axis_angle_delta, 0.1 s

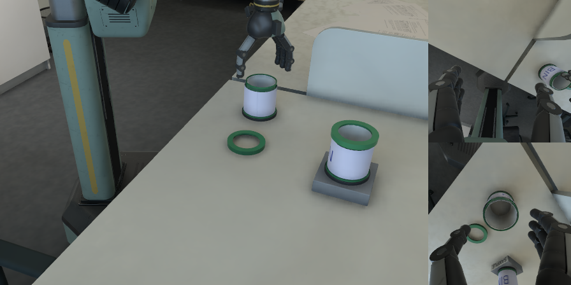R 428 -303 138, 0 -1 -100, 89 45 0, 107, tips 0 -63 145, 23 61 146, 0 61 147, -23 61 147. L 484 -46 235, 0 0 -100, 0 -100 0, 126, tips 0 76 145, 23 -74 147, 0 -74 147, -23 -74 147. Camera 306 -1345 622, 0 82 -57, 100 0 0

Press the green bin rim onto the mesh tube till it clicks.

right position: -1.0 -3.5 -0.2; rotation: 0.07 0.06 -1.00 1.0; gripper: 11.5; thumb: 0.0 -0.5 0.0; index: 0.0 0.4 0.0; middle: 0.0 0.4 -0.1; ring: 0.0 0.4 0.0
left position: 0.0 -0.1 0.0; rotation: -0.06 -0.99 0.08 0.1
